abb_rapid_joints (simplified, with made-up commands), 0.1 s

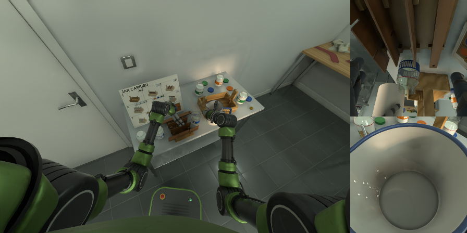R joints -2 3 110 25 -67 82, 638 -203 164, 69 -27 -67, -20 -96 18, 92, tips 0 -55 145, 12 54 147, -12 56 147. L joints -12 11 98 4 -61 -137, 613 31 128, 13 -53 -84, 95 31 -5, 126, tips 0 75 145, 12 -74 147, -12 -74 147. Torso joints 704. Base. Head 6 55. Camera 106 6 858, 56 6 -82, 10 -99 0
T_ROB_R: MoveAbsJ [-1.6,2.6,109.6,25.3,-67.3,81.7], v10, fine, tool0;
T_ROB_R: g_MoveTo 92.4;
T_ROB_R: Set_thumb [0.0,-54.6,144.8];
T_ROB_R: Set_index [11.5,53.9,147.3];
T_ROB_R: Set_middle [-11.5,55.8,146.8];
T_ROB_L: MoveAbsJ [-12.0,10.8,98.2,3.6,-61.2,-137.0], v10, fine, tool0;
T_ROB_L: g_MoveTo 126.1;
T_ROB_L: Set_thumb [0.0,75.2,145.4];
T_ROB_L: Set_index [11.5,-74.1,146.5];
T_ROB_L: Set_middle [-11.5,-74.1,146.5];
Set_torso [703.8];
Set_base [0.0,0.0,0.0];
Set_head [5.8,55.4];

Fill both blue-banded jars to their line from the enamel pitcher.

T_ROB_R: MoveAbsJ [-7.2,3.8,108.0,11.8,-69.3,83.3], v600, fine, tool0;
T_ROB_R: g_MoveTo 77.8;
T_ROB_R: Set_thumb [0.0,-14.3,139.3];
T_ROB_R: Set_index [11.5,22.8,145.2];
T_ROB_R: Set_middle [-11.5,21.8,144.5];
T_ROB_L: MoveAbsJ [-12.0,10.7,98.2,3.6,-61.2,-137.0], v10, fine, tool0;
Set_base [-0.1,0.0,0.0];
